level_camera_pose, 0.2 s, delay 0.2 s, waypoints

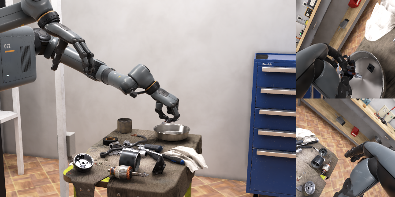R -225 141 1125, 0 100 0, 96 0 -28, 96, tips 17 -13 122, 29 106 124, 6 107 125, -18 107 121. L 91 400 1479, 18 95 25, -89 5 45, 1, tips 17 -33 107, 25 -56 109, 6 -45 64, -14 -43 57. Camera 477, 0 21 98, 100 0 0
R444535531500600500596500472096t500500500i500500500m500500500r500500500 L523600620518595525411505545001t500500500i500500500m500500500r500500500

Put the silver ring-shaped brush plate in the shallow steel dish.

L524604623515595527407505536000t501495498i499508495m500500499
